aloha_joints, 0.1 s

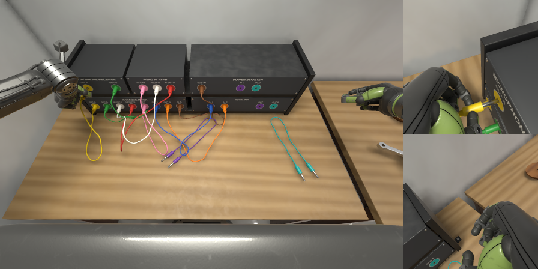R joints 74 99 -84 120 -129 38 -62, 462 -429 262, 54 52 -66, 56 -81 -18, 14, tips 17 26 106, 17 67 108, 6 43 74, -10 40 66, -22 39 59. L joints 75 65 -88 95 45 -77 141, 546 441 163, 46 -15 -88, 1 -98 18, 2, tips 18 -33 107, 19 -55 109, 7 -45 62, -10 -43 56, -22 -43 51. Torso joints 445. Base. Head 0 58. Camera 90 0 639, 52 0 -85, 0 -100 0
[1.301, 1.132, -1.527, 1.661, 0.793, -1.351, 2.454, 0.02, 0.018, -0.033, 0.107, 0.019, -0.055, 0.109, 0.007, -0.045, 0.062, -0.010, -0.043, 0.056, -0.022, -0.043, 0.051, 1.285, 1.726, -1.473, 2.095, -2.244, 0.659, -1.084, 0.15, 0.017, 0.026, 0.106, 0.017, 0.067, 0.108, 0.006, 0.043, 0.074, -0.010, 0.040, 0.066, -0.022, 0.039, 0.059, 0.445, 0.000, 0.000, 0.000, 0.002, 1.017]

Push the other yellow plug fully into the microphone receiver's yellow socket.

[1.304, 1.105, -1.521, 1.622, 0.796, -1.348, 2.439, 0.00, 0.018, -0.047, 0.099, 0.023, -0.037, 0.096, 0.007, -0.045, 0.061, -0.011, -0.043, 0.055, -0.022, -0.043, 0.051, 1.285, 1.727, -1.473, 2.095, -2.244, 0.658, -1.084, 0.15, 0.017, 0.027, 0.107, 0.017, 0.067, 0.108, 0.006, 0.044, 0.074, -0.010, 0.041, 0.066, -0.021, 0.039, 0.060, 0.445, 0.000, 0.000, 0.000, 0.002, 1.017]
